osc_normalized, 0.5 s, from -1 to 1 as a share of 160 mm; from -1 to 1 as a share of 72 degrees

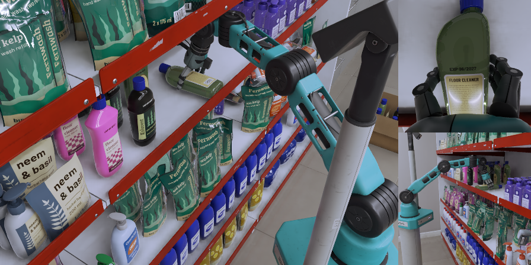R 600 353 425, 22 23 -95, 72 -69 -1, 79, tips 0 -48 122, 19 46 123, 0 45 123, -19 44 123. Camera -569 558 1188, 75 -16 -64, -20 -98 0

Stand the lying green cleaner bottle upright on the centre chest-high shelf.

[-0.066, 0.072, 0.202, 0.151, -0.142, 0.003, -0.21, 0.000, 0.007, -0.005, 0.000, -0.008, -0.002, 0.000, -0.008, -0.002, 0.000, -0.008, -0.003]
